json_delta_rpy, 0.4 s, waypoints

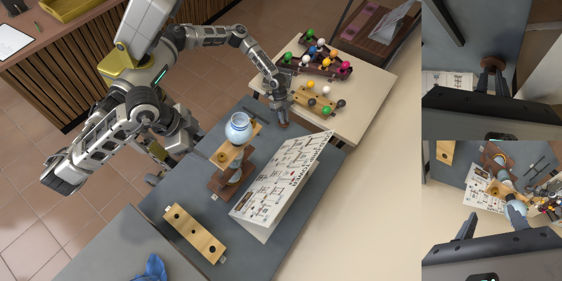R 425 -243 1193, 43 26 -86, -52 86 0, 66. L 610 263 756, 48 -32 -82, 56 83 0, 15. Base. Camera 586 -487 1729, -23 43 -87, 90 44 -2

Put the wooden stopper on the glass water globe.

{"right": {"position": {"x": -15.9, "y": -54.5, "z": -25.7}, "rotation": {"roll": -0.5, "pitch": 0.3, "yaw": 0.0}}, "left": {"position": {"x": -0.3, "y": 0.2, "z": -1.4}, "rotation": {"roll": 0.1, "pitch": 0.1, "yaw": 0.0}, "grip": 0.00}}
